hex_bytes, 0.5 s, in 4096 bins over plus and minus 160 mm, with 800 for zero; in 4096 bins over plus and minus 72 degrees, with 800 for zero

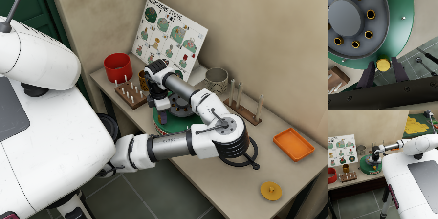R -77 876 781, 0 100 0, 29 0 -96, 39. Base. Camera 1773, -6 73 68, 100 8 0

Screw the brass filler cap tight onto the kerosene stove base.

8008038077F380616EA54800800800
